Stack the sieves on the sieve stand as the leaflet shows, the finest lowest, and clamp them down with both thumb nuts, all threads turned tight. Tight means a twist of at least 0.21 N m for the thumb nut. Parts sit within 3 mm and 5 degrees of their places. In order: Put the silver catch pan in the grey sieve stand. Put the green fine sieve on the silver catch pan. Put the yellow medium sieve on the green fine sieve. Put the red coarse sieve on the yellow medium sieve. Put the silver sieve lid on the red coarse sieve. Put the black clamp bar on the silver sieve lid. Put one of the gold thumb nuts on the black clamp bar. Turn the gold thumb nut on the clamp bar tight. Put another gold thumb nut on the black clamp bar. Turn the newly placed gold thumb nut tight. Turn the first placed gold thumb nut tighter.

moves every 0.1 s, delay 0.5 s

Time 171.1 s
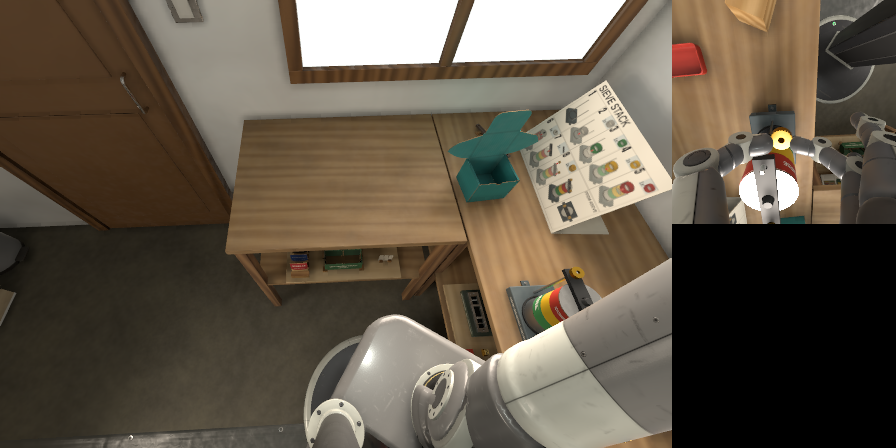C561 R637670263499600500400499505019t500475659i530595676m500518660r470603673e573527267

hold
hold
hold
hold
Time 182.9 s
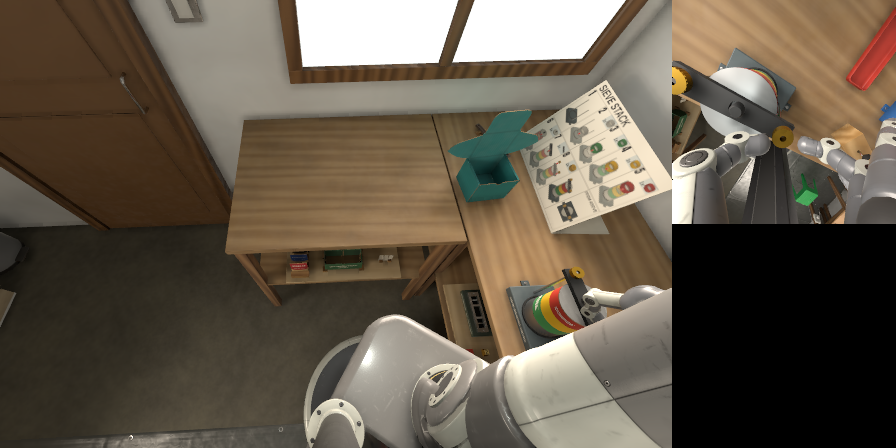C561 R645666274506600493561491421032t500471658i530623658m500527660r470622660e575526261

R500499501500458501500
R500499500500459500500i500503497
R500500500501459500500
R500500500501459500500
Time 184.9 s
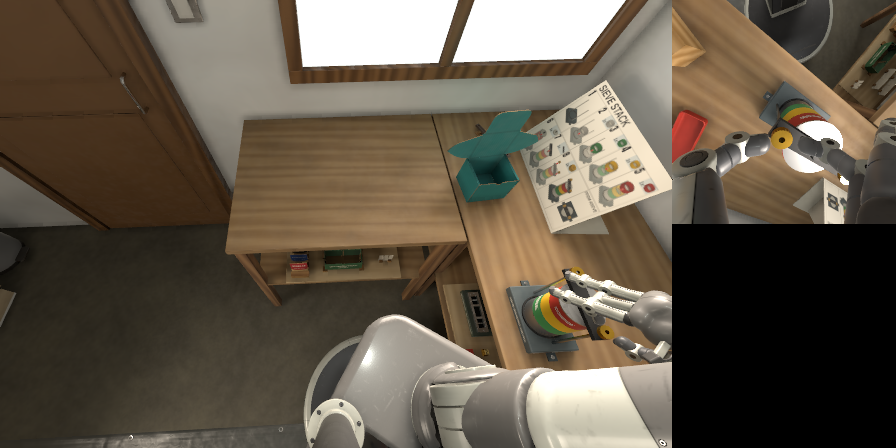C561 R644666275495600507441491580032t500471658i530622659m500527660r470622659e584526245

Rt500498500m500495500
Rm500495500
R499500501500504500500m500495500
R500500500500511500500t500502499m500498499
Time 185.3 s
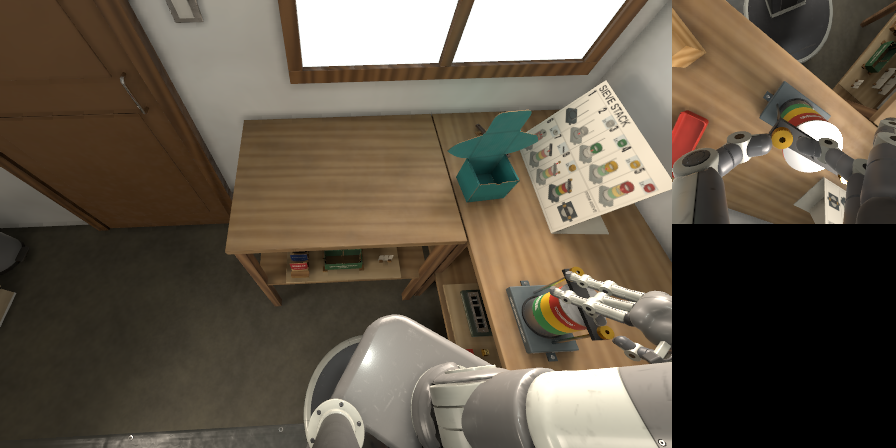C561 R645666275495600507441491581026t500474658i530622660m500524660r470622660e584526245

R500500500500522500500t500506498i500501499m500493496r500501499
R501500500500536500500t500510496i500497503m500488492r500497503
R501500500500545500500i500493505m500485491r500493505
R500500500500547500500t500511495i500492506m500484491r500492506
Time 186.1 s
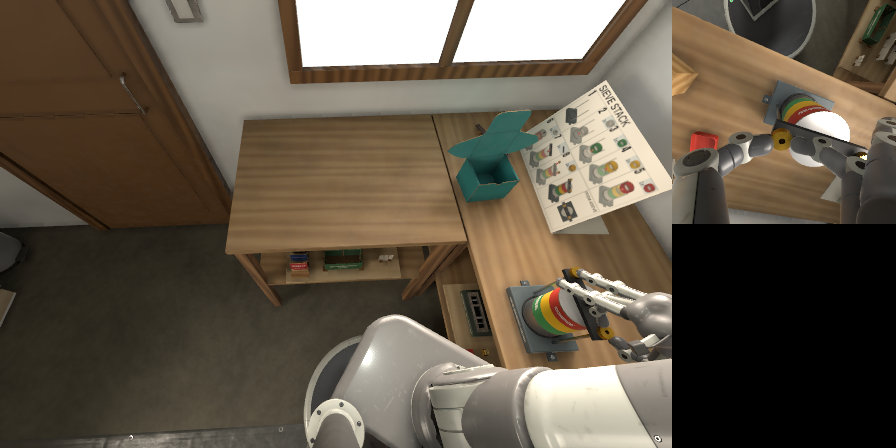C561 R644666275497600508473491596019t500475658i530619662m500518661r470619662e583526246

R500501499500542500500i500495503r500494503
R500500499500542500500i500496502r500493504
R500500499499542500500
R500501499499542500500t500510495i500498501m500483490r500495502
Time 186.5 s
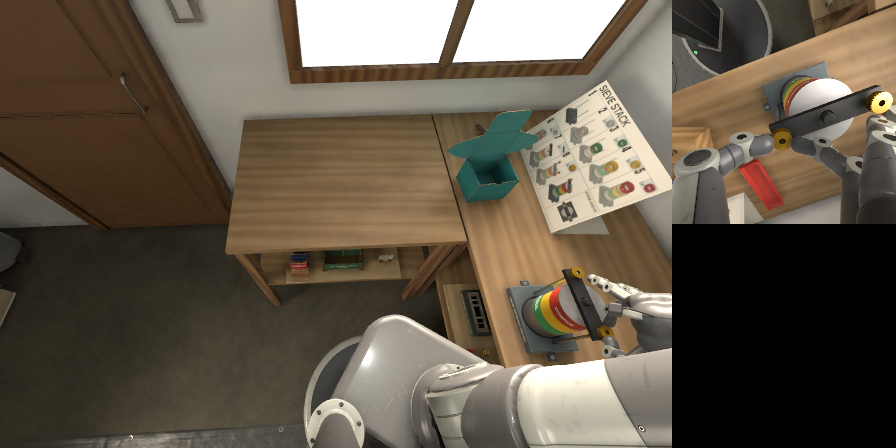C561 R645666275503600508542491590019t500476658i530610669m500518661r470609669e579525249

R500501498500543500500i500497502
R499500498500543500500
R499500498500543500500i500498501r500497501
R499501498500545500500
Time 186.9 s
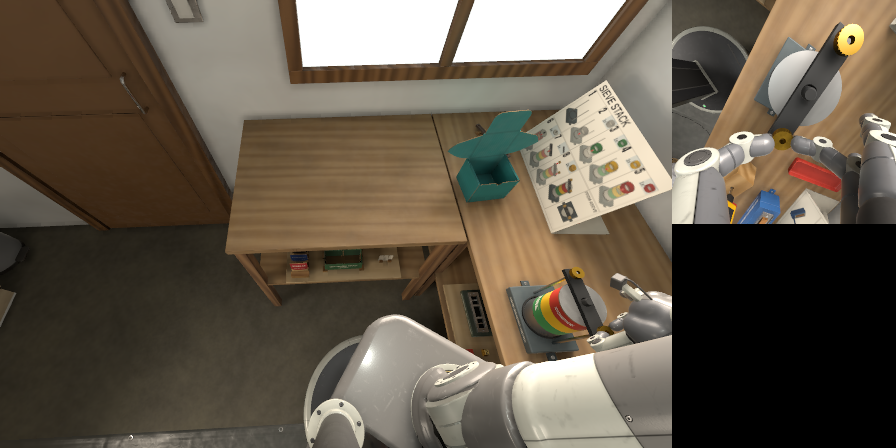C561 R645666275507600505585491553019t500476658i530604672m500519661r470603672e577524252

R499501498500547500500
R498500499500549500500
R498500499499550500500
R498500499499551501500
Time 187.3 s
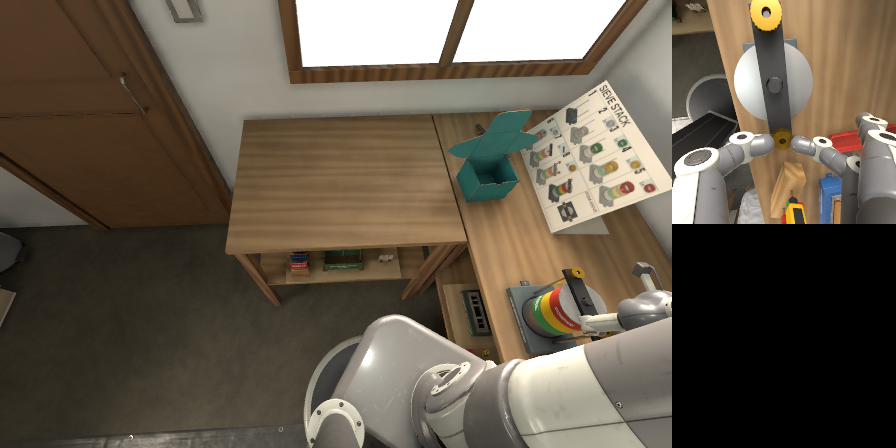C561 R645666274509600498598491481019t500476658i530601674m500518661r470597675e575525256

R498500499500551500500
R498500499500551500500e503504510
R498500500500551500500
R498500500500551500500
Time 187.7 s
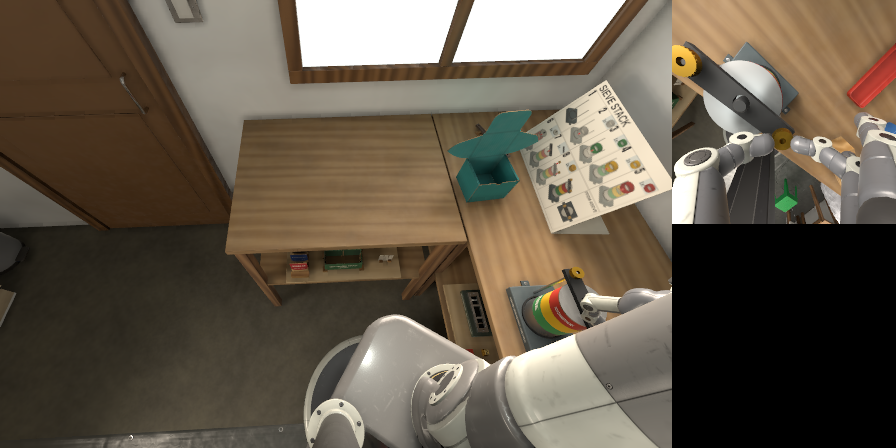C561 R645666274506600494561491421019t500476658i530599675m500518661r470594676e575526262

R498500500500551500500
R498500501500550501500
R498500501500550501500
R499500501500551500500
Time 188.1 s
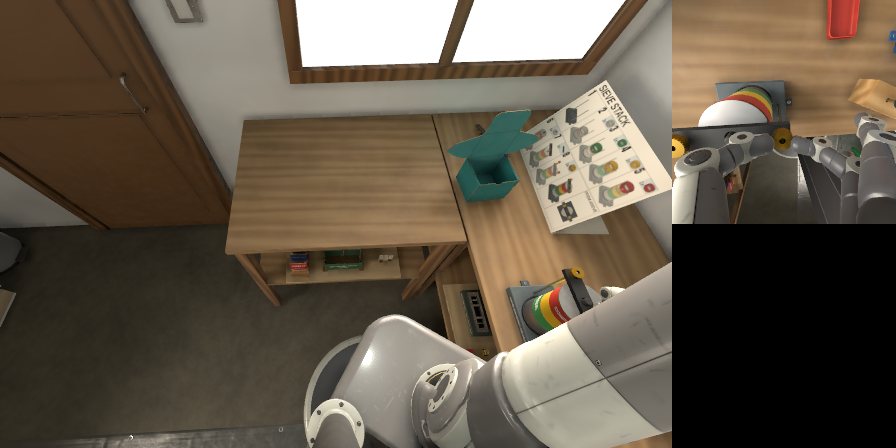C561 R645667274499600492487492401019t500476658i530600675m500518661r470594676e577528268

R499500501499543500500
R499500501499522501500
R499500501500506501500
hold
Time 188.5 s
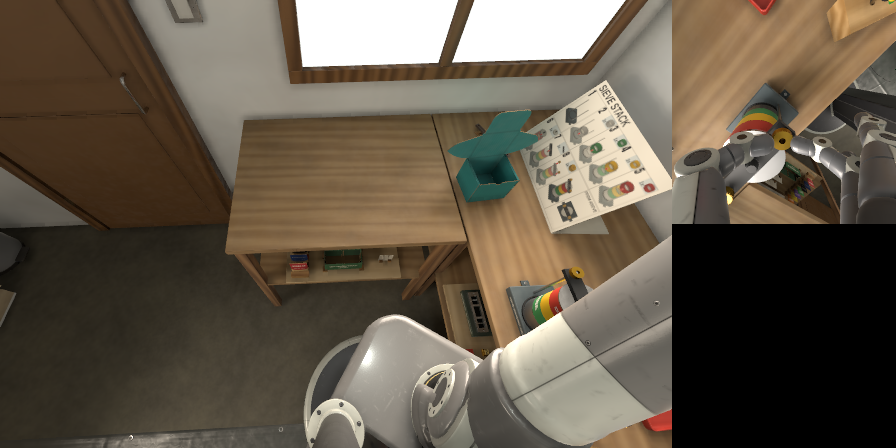C561 R644667274493600495420492440019t500476658i530600675m500518661r470594676e577530274

hold
Rt500506497i500499500m500489494
R499499501500498500500t500501499i500499500m500498499
R499499501500496500500t500499500i500501500m500501500
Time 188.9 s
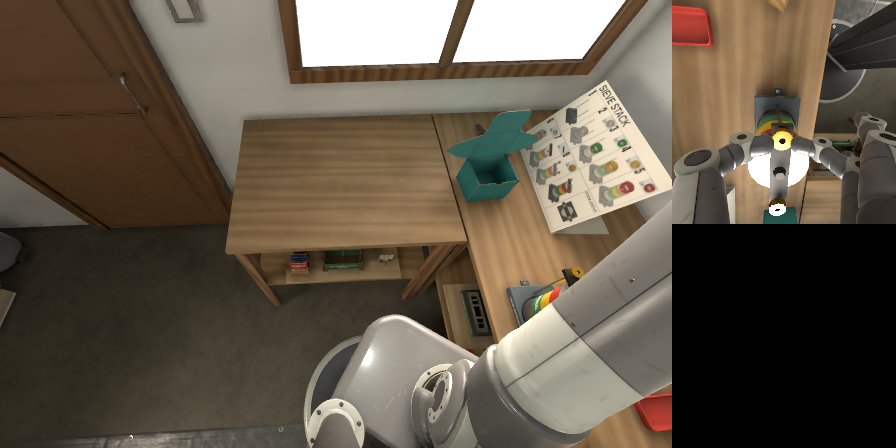C561 R644667274491600499401491495019t500476658i530600675m500518661r470594676e577532278

R499498501500490500500t500497500i500501500m500503500
R500498500500473500500t500496500m500505500
R501499499500456500500t500494500i500504498m500509500r500506497
R501500500500449500500t500497500i500513492m500507500r500518491
R500500500500448500500t500499500i500518488r500520489
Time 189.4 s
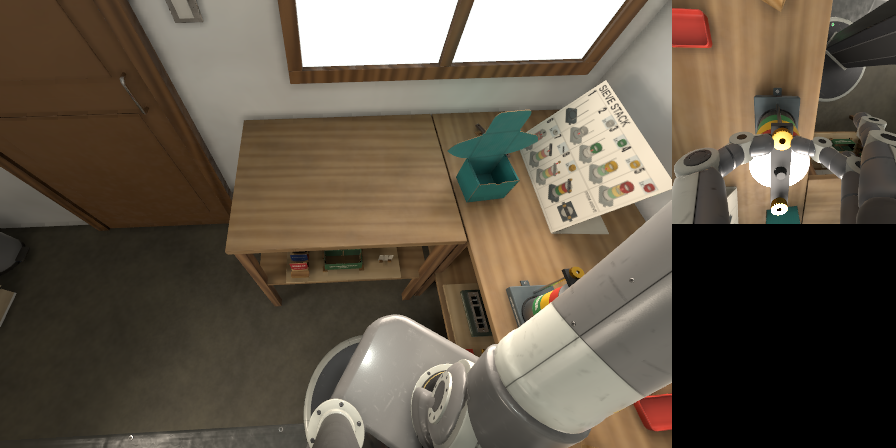C561 R644667274491600499400491496019t500476658i530598675m500518661r470594676e576532278

R500499500500448500500i500515489m500501499r500518488e500494483
R500500499500449500500i500509492r500512491
R500500499500449500500i500508493r500509492
R500500500500449500500r500506495
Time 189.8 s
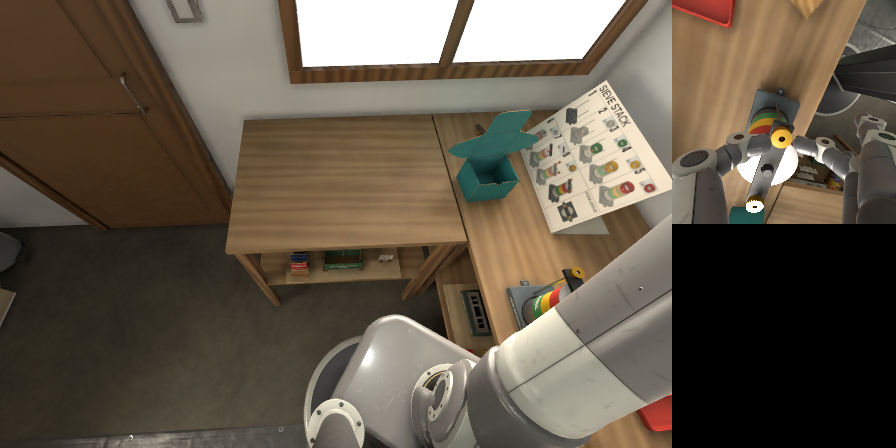C561 R644666274492600496410491457028t500472658i530601674m500523661r470595676e577531276

R500499501500449500500
R500500500500449500500
R500500499500450500500i500501499
R500500500500451501500
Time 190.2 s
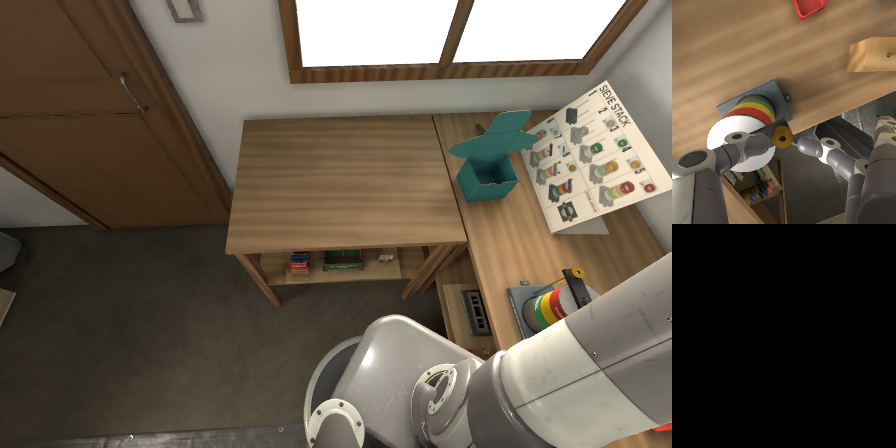C561 R645666274498600491469491405033t500471658i530618662m500527660r470618662e576528269

R500500500500452501500
R501500500501454500500
R501499500501456500500
R500500500500457500500
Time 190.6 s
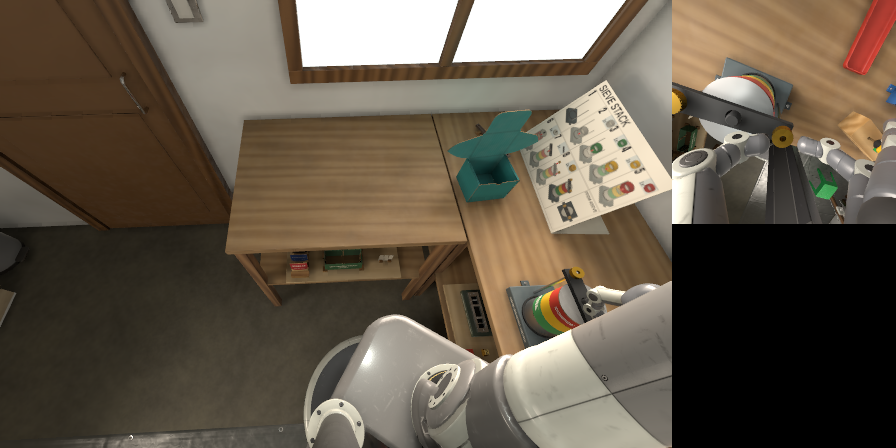C561 R645666274505600492546491412032t500471658i530624658m500527660r470624657e575526263

R500500501500458500500
R500500501500458500500
R500500500501459500500
R500500500501459500500
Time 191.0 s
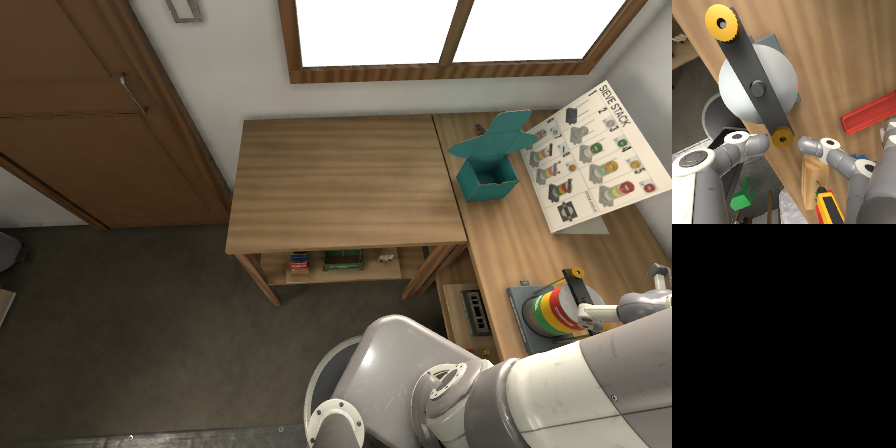C561 R645666274508600497594491467032t500471658i530625657m500527660r470624657e575525257

R500500500500459500500
R500500500500459500500
R499500500500458501500
R499500500500457501500
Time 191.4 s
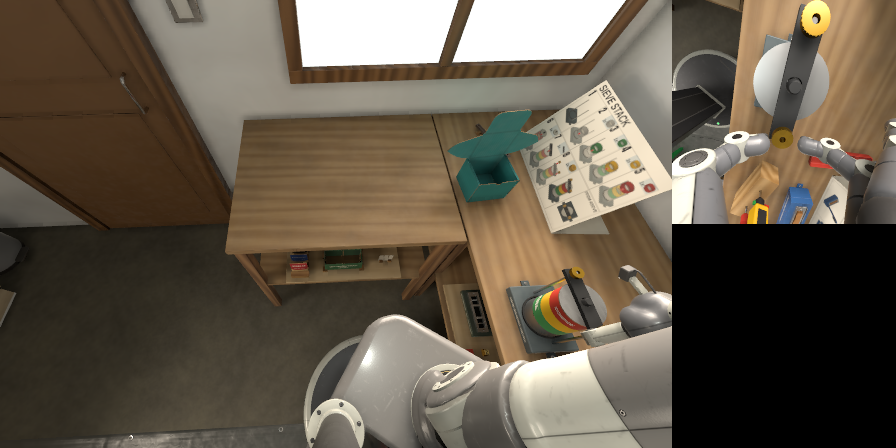C561 R645666275509600502594491532032t500471658i530625657m500527660r470624657e576524253

R500500500500456500500
R500500500500454500500
R499500500500452500500
R500500500501452500500
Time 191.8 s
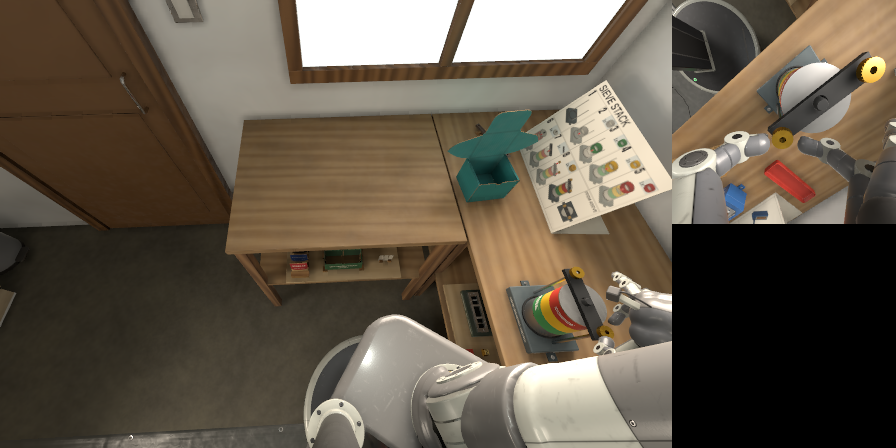C561 R645666275506600507556491582032t500471658i530625657m500527660r470624657e578524250

R500500500500463500500
R500500500500483501500
hold
R500500500500500500500
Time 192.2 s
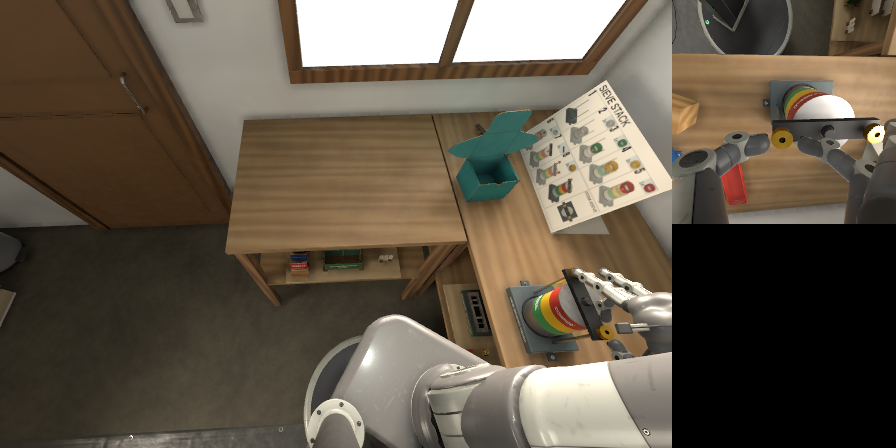C561 R645666275499600508490492599032t500471658i530625657m500527660r470624657e581525247

hold
hold
R500501500t500505500m500495500
hold
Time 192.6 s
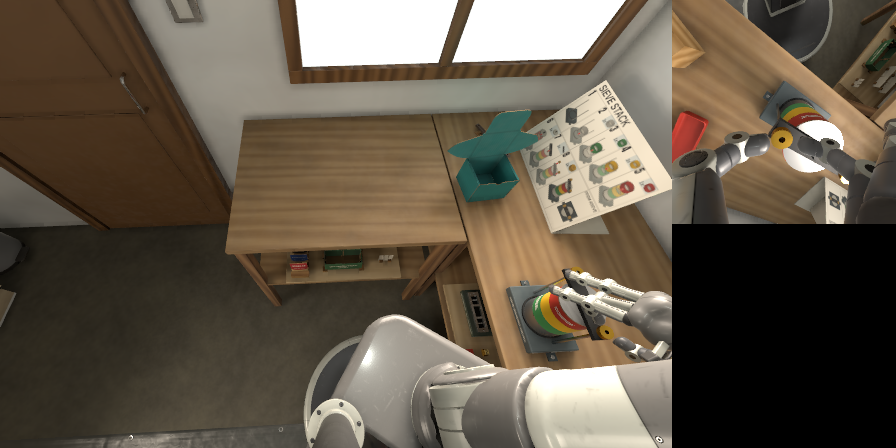C561 R644666275495600507441491581032t500471658i530625657m500527660r470624657e584526246

R499502500m500495500
Rt500503500m500495500
Rt500498500m500495500
R500500500500502500500m500495500
R500500500500508500500m500495500
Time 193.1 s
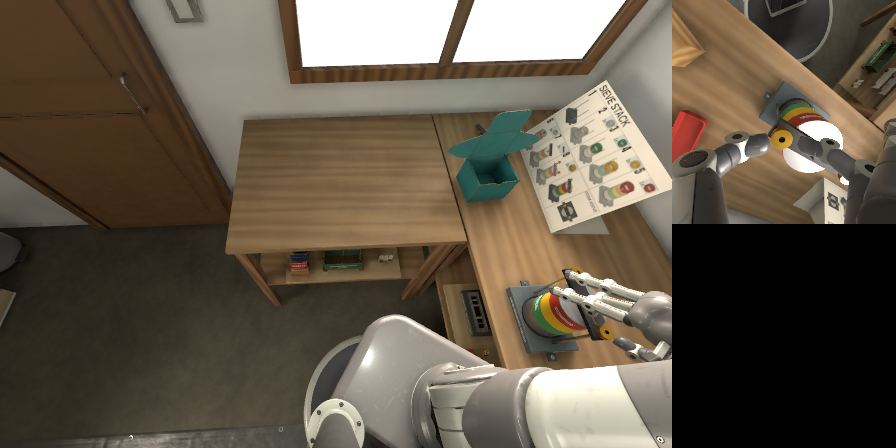C561 R645666275495600507441491580031t500472658i530625657m500526660r470624657e584526246

R500500500500517500500t500501500m500499500
R501500500500531500500t500504499i500498502m500496498r500499501
R501500500500542500500t500507497i500494505m500491495r500495504
R501500500500546500500t500510495i500493506m500485491r500493506
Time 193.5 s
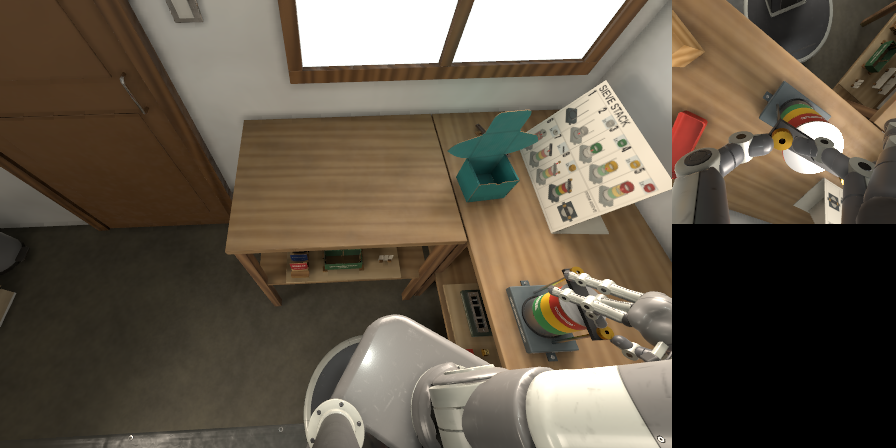C561 R644667275495600507441491581021t500475658i530625657m500519660r470624657e584526246

R501500499500547500500i500492506m500484491r500492506
R501500499500545500500t500511496i500492506m500483491r500492506
R501500499499543500500i500492506r500492506
R500500499499543500500t500510495i500492505r500492505
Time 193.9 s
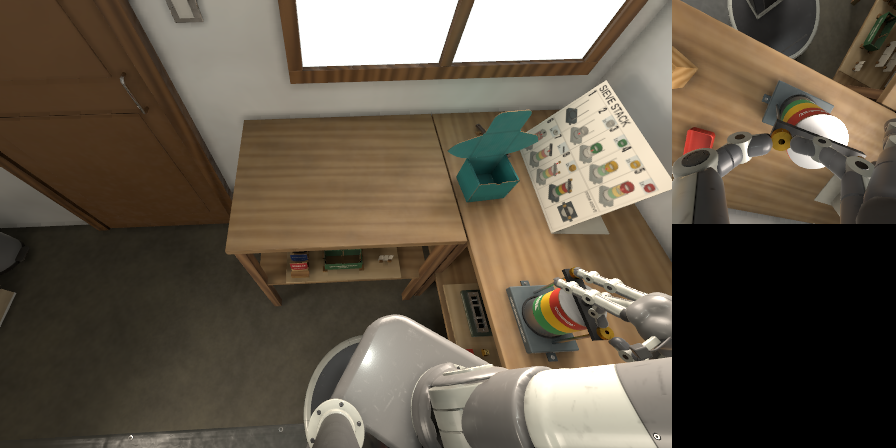C561 R644667275497600508466491594020t500474658i530624657m500518661r470624657e583526247

R500501499500542500500i500492505m500482490r500492505
R500501498500542500500i500492505r500492505
R500501498500542500500i500492505m500483490r500492505
R500501498500542500500i500492504r500492504
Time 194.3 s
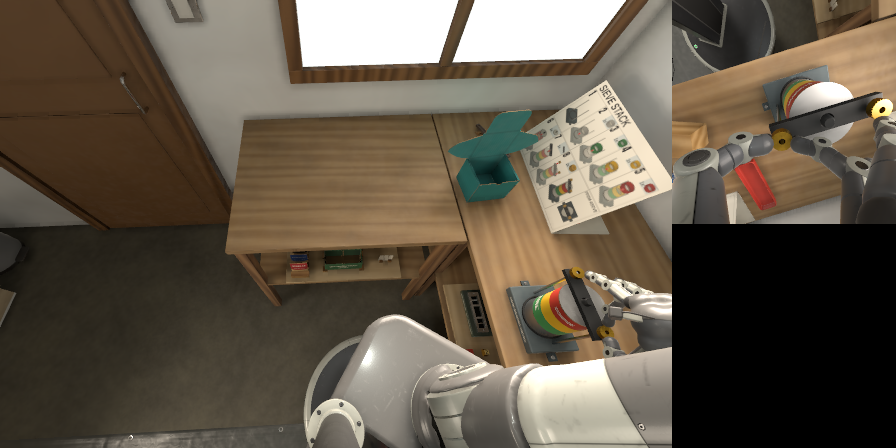C561 R645667275503600509536491593020t500475658i530615664m500518661r470615664e579525249

R500501498500543500500
R499501498500544500500i500495502r500496502
R499501498500544500500i500496502r500496502
R499501498500545501500
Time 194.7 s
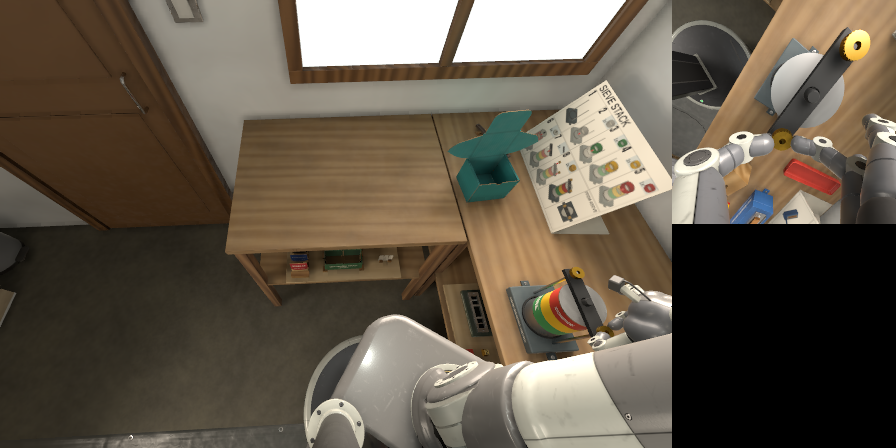C561 R645667275508600505585491551019t500476658i530606671m500519661r470606671e577524252

R498501498500546501500
R498501498499548500500
R498501498499551500500e502504512
R498500499500551500500
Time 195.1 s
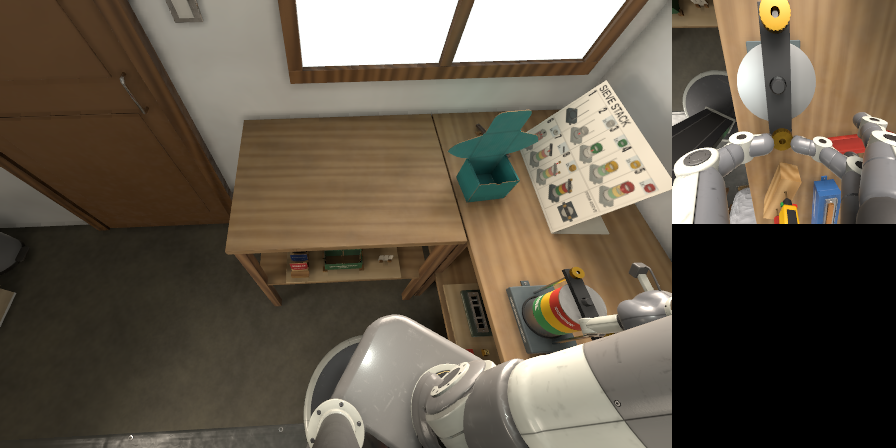C561 R645667275509600499599491487019t500476658i530597675m500519661r470598675e575525257

R497500499500551500500
R497500499500551500500
R497500500500551501500
R497500500500551501500
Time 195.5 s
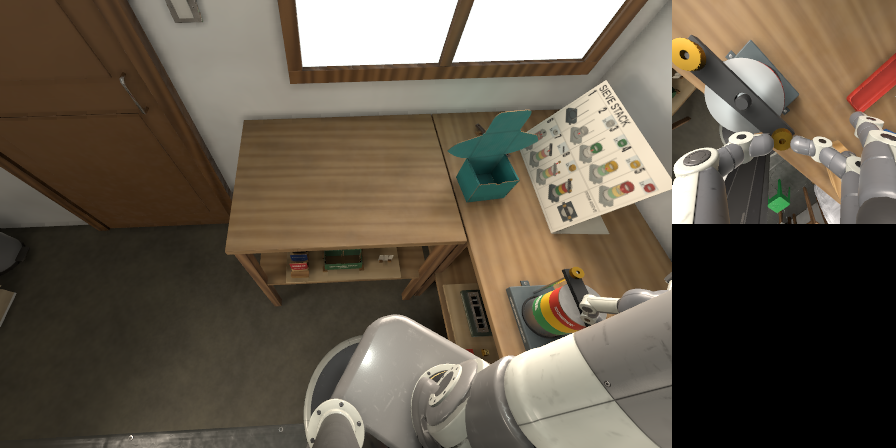C561 R645667274506600494566491425019t500475658i530594676m500518661r470595677e575526263

R498500501500551500500
R498500501500551500500
R498500501500551500500
R499500502500550500500
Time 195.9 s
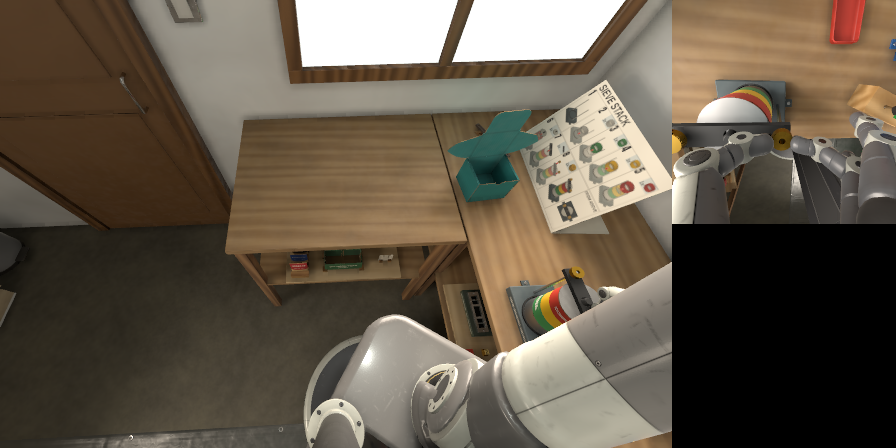C561 R645667274500600491493491401019t500475658i530594677m500518661r470595677e576528268

R499500502500547500500
R499500502500529501500
hold
hold
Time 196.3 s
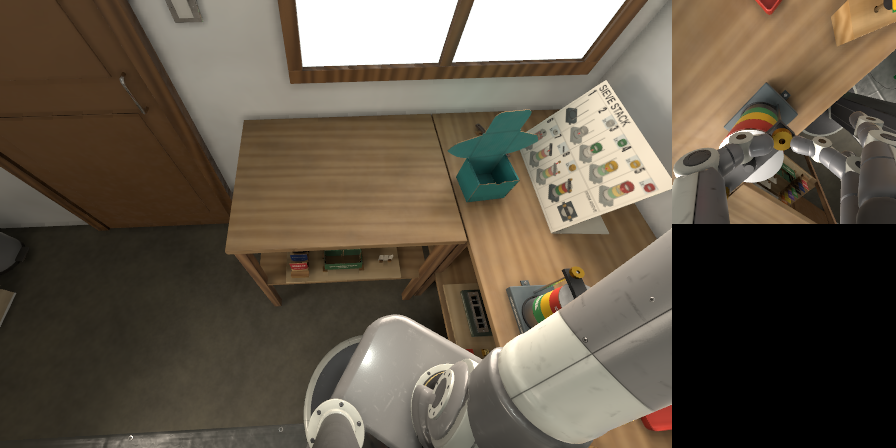C561 R645667274494600494431492428019t500475658i530594677m500518661r470595677e577530275

R500500501500499500500t500508497m500486493
R500499501t500503499m500495498
R500498501500496500500t500499500m500501500
R500498501500490500500t500498500m500502500
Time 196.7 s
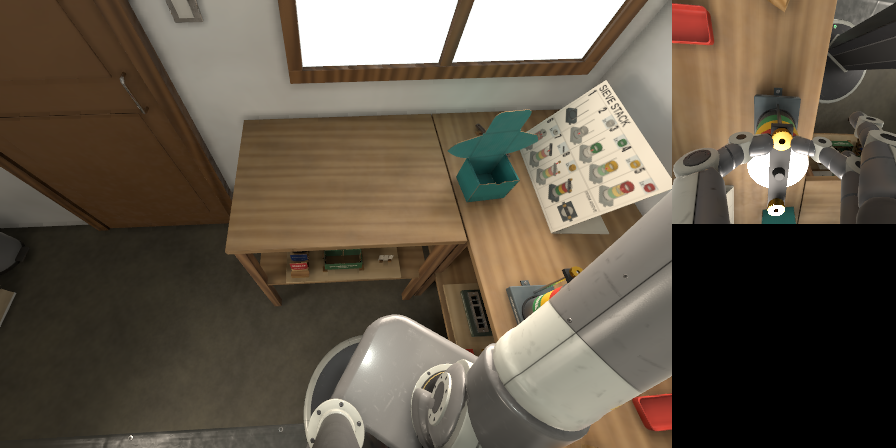C561 R644667274491600500401491495019t500475658i530594677m500518661r470595677e576533280

R500499501500474500500t500496500m500504500
R500499500500457500500t500493500i500509496m500509500r500509496e502493485
R500499499500449500500t500497500i500517491m500507499r500517491
R500500499500448500500i500517490r500517490
R500500500500448500500i500516490r500514491
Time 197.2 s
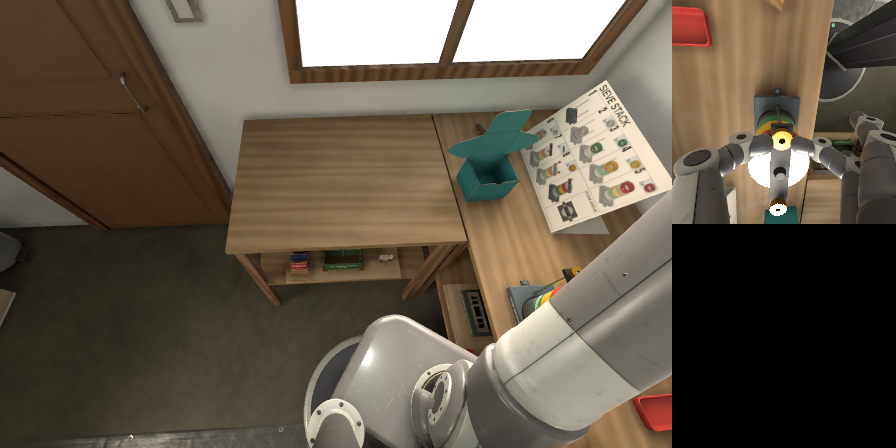C561 R644667274491600499401491493020t500475658i530594677m500518661r470595677e576533280

R500500500500448500500t500501500i500514489r500512491
R500500499500449500500i500511491r500510491
R500500500500449500500r500508493
R500500501500449500500
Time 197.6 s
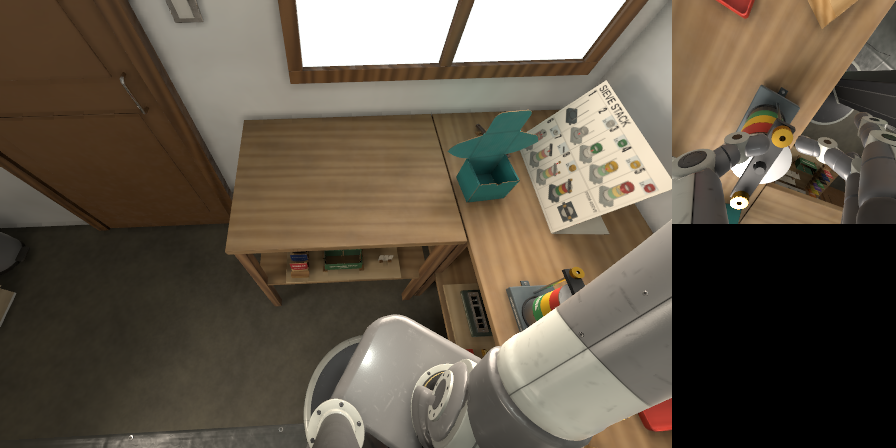C561 R644666274493600495420491440032t500470658i530603673m500525661r470603673e577530275

R500500500500449500500i500502499
R500500499501450500500
R501500500501451500500
R500500500500453500500
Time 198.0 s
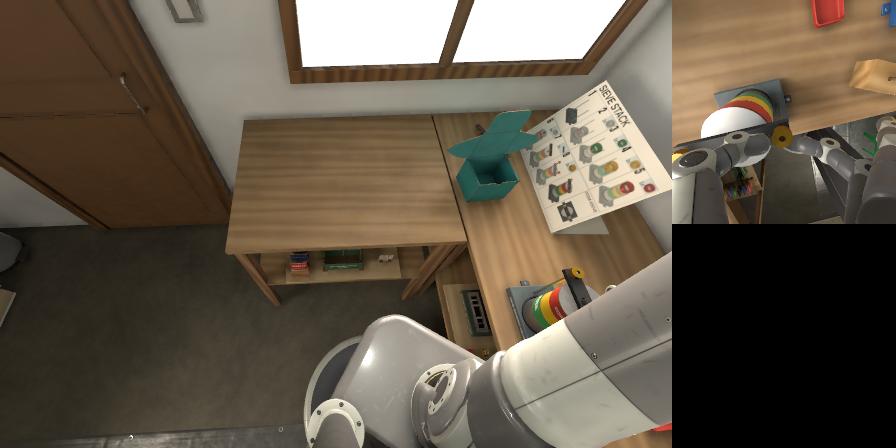C561 R645666274499600491488491401032t500471658i530621660m500527660r470619662e576528269

R500499500500455500500
R500499500500456500500
R500500500500456500500
R500500500500457501500
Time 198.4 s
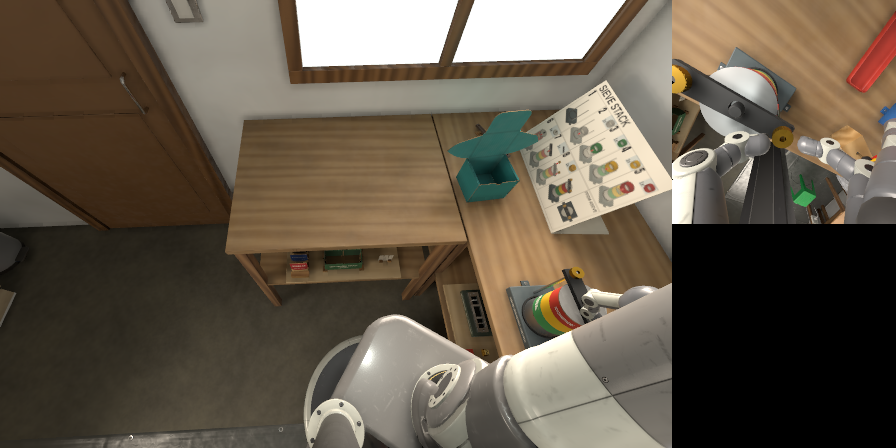C561 R645666274506600493563491423032t500471658i530625657m500527660r470625657e575526262

R500500501500458501500
R500500500501459500500
R500500500501459500500
R500500500500459500500
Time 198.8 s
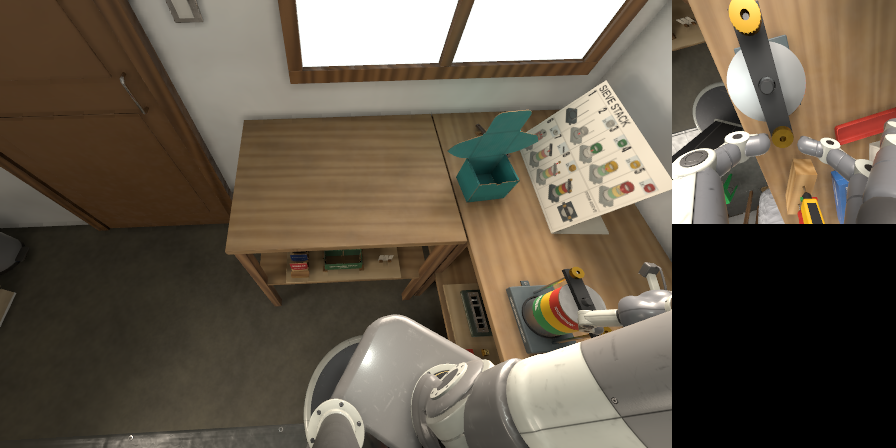C561 R645666274509600498598491483032t500471658i530625657m500527660r470625657e575524257

R500500501500459500500
R500500500501458500500
R500500500500457501500
R500500500500456501500
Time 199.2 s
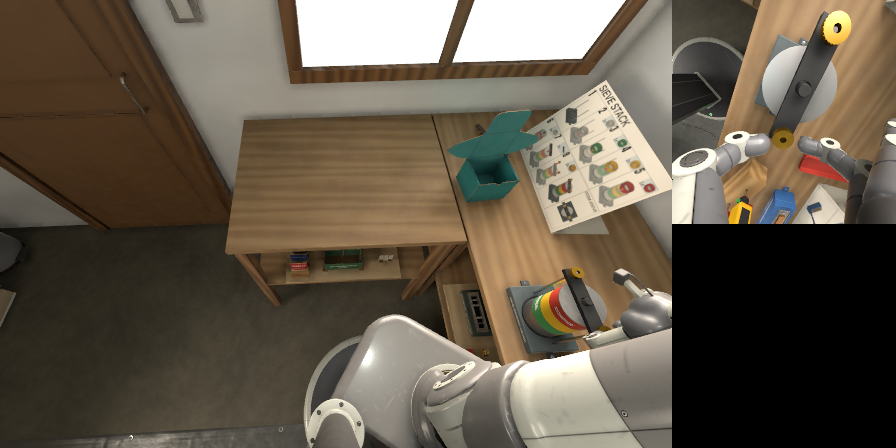C561 R645666275508600504588491547032t500471658i530625657m500527660r470625657e576524253

R500500500500454500500
R499500500501453500500
R499500499500452500500
R500500500500462500500
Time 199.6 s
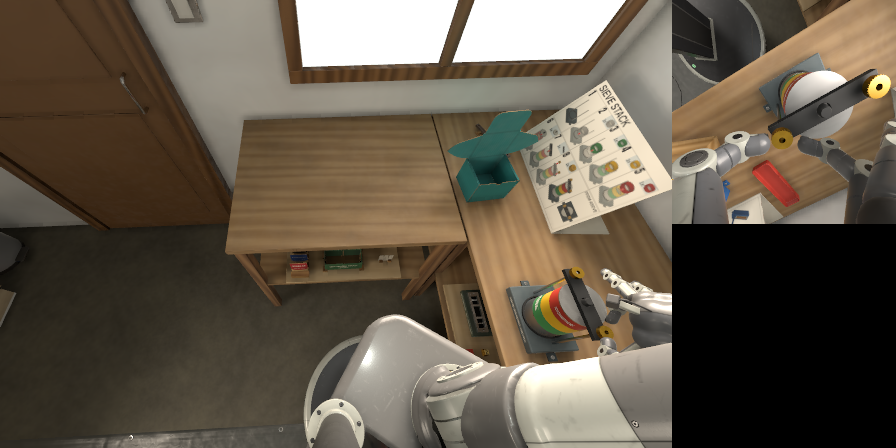C561 R645666275504600508542491591032t500471658i530625657m500527660r470625657e578524249

R500500500500483500500
R500500500500497500500
hold
R500500500
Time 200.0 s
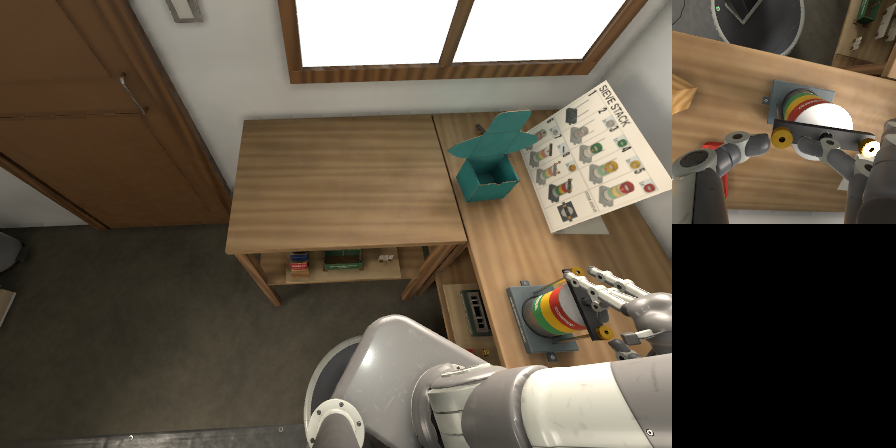C561 R644666275497600509472491596032t500471658i530625657m500527660r470625657e582525247

R500501500t500505500m500495500
hold
R500502500m500495500
Rt500500499m500495500
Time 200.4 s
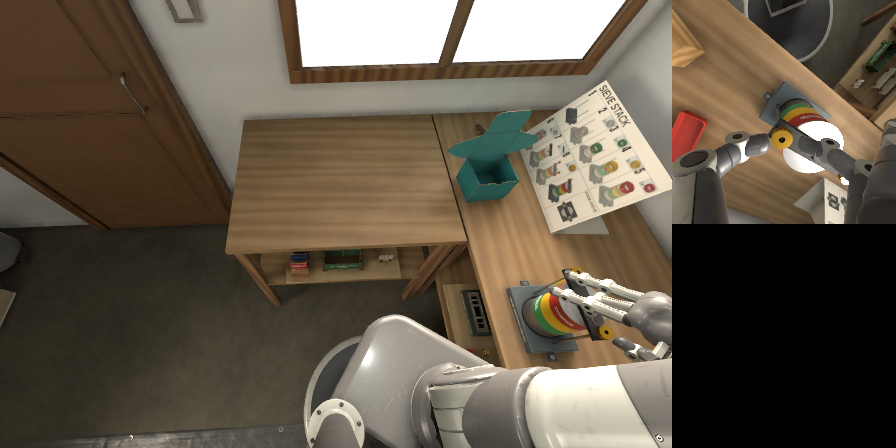C561 R644666275495600507441491581032t500471658i530625657m500527660r470625657e584526246

Rt500498500m500495500
Rt500498500m500495500
R500500500500504500500m500495500
R500500500500511500500t500501500m500499500
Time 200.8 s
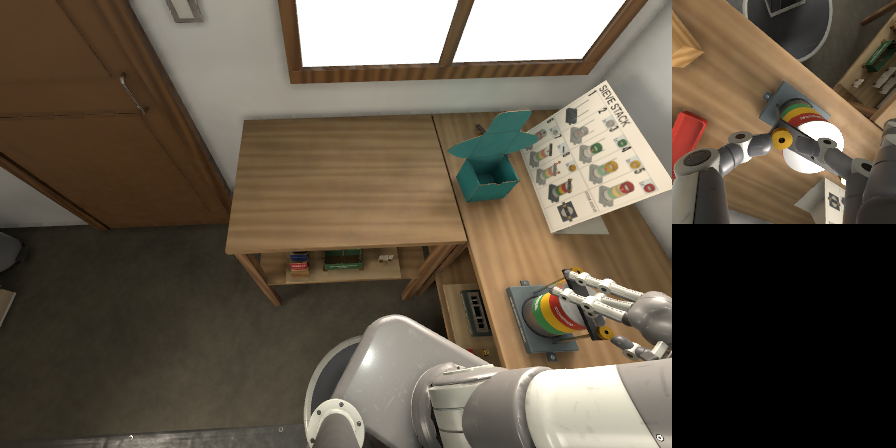C561 R644666275495600507442491581026t500474658i530625657m500524660r470625657e584526246

R500500499500523500500t500505498i500498502m500494496r500497502
R501501500500538500500t500508496i500494505m500489493r500493506
R501500500500546500500t500510495i500493506m500485491r500493506
R501500500500547500500t500509496i500492506r500492506
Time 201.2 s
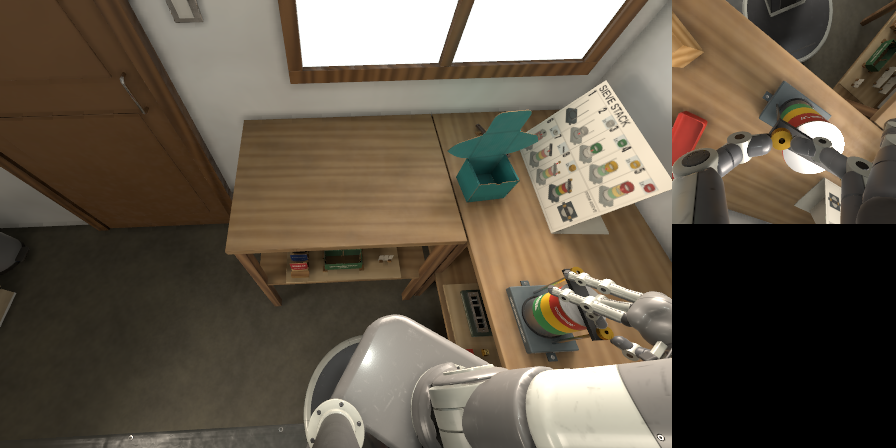C561 R644667275495600507443491581021t500473658i530625657m500518661r470625657e584526246

R501500499500546500500t500510496i500492506m500483491r500492506
R501500499500544500500i500492506r500492506
R501500499500543500500i500492505r500492505
R501500499500542500500i500492505r500492505
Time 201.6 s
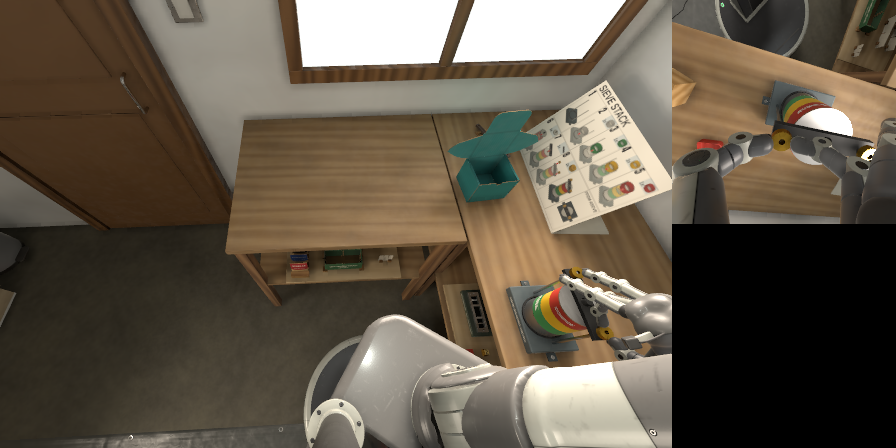C561 R644667275498600509484491598019t500475658i530621660m500518660r470620660e583526247

R501500498500542500500i500492505r500492505
R500500498500542500500i500492505r500492505
R500500498500542500500
R500501498500543500500
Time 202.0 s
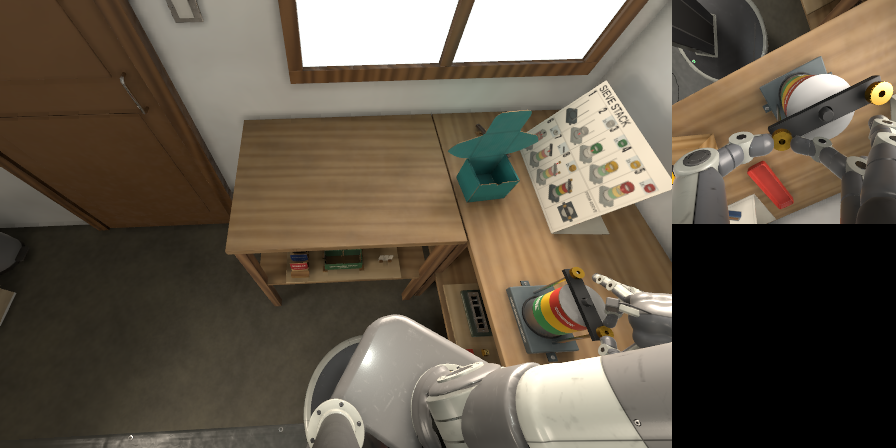C561 R645667275505600508551491586019t500476658i530612667m500518661r470611668e579525250

R500501498500543501500
R499501498500544501500
R499501498499545500500
R498501498499545500500
